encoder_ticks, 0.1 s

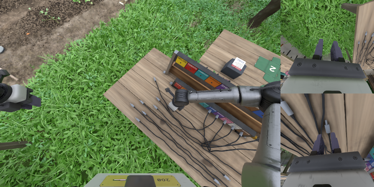R joints 82 45 -125 116 67 -60 39, 383 -228 57, -5 -4 -100, 65 -76 0, 22. L joints 106 94 -99 128 93 -96 55, 330 450 333, 0 0 -100, 34 -94 0, 25. Torso joints 417. Base. Head 0 69. Camera 216 0 740, 36 0 -93, 0 -100 0
2982,2556,623,3363,2806,1370,2490,22,3254,3116,917,3510,3111,958,2672,25,417,0,0,2048,2048,2831

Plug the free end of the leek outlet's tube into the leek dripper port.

2975,2508,619,3302,2882,1324,2441,22,3255,3116,917,3510,3111,958,2672,25,417,0,0,2048,2048,2830
